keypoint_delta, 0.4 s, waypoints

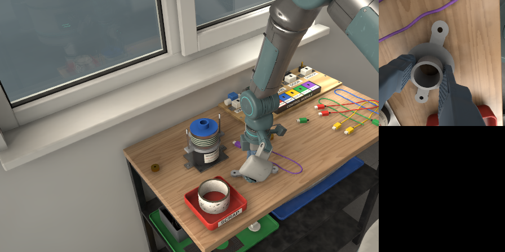R 138 754 736, 0 100 0, 6 0 -100, 40. Camera 783, -5 61 79, 100 8 0

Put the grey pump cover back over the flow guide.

R483420512500499460499500539
